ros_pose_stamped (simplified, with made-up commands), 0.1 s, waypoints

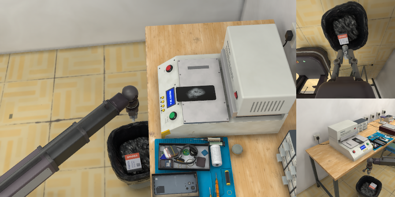R 565 -573 578, -1 1 -100, 0 -100 -1, 12. Camera -315 -688 2067, 55 2 -84, -3 -100 -5
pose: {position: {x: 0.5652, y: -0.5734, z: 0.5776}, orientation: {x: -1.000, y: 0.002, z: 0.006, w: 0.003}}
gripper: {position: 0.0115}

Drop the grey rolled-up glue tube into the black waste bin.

pose: {position: {x: 0.5652, y: -0.5734, z: 0.5476}, orientation: {x: -1.000, y: 0.002, z: 0.007, w: 0.003}}
gripper: {position: 0.0020}
